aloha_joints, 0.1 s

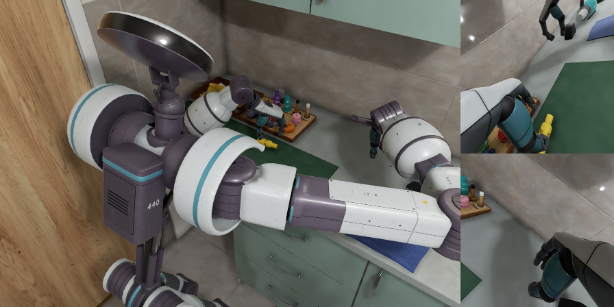R joints 101 71 -89 110 -120 55 -136, 716 -371 112, 0 0 -100, 100 7 0, 40, tips 21 28 153, 30 88 154, 6 88 155. L joints 52 23 -33 120 36 -92 11, 627 22 76, 2 3 -100, -78 62 0, 41, tips 22 -16 153, 21 -100 155, 8 -54 93. Torso joints 503. Base. Camera -392 -560 1004, 59 46 -66, 58 -81 -5
[0.901, 0.407, -0.582, 2.103, 0.627, -1.614, 0.190, 0.34, 0.022, -0.016, 0.153, 0.021, -0.100, 0.155, 0.008, -0.054, 0.093, 1.771, 1.232, -1.559, 1.916, -2.097, 0.968, -2.368, 0.34, 0.021, 0.028, 0.153, 0.030, 0.088, 0.154, 0.006, 0.088, 0.155, 0.503, 0.000, 0.000, 0.000]

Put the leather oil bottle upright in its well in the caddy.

[0.902, 0.408, -0.583, 2.102, 0.628, -1.614, 0.187, 0.30, 0.022, -0.019, 0.153, 0.021, -0.095, 0.154, 0.008, -0.054, 0.092, 1.771, 1.232, -1.559, 1.916, -2.097, 0.968, -2.368, 0.34, 0.021, 0.028, 0.153, 0.030, 0.088, 0.154, 0.006, 0.088, 0.155, 0.503, 0.000, 0.000, 0.000]
